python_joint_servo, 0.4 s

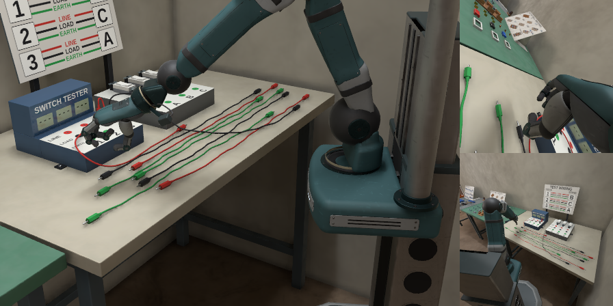R joints -7 14 119 -6 -10, 624 77 96, 30 -7 -95, 93 25 27, 19, tips 17 23 106, 17 71 107, 7 44 74. Torso joints 477. Base. Camera 203 1272 667, 10 -90 -43, -99 -11 -1
arm.servo_j([-0.119, 0.245, 2.076, -0.110, -0.178])
arm.gripper.move(0.019)
arm.move_thumb(0.017, 0.023, 0.106)
arm.move_index(0.017, 0.071, 0.107)
arm.move_middle(0.007, 0.044, 0.074)
torso.move(0.477)
base.move(0.000, 0.000, 0.000)

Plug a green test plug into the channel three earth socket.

arm.servo_j([-0.221, 0.293, 2.019, 0.011, 0.164])
arm.move_thumb(0.016, 0.024, 0.107)
arm.move_middle(0.007, 0.044, 0.073)
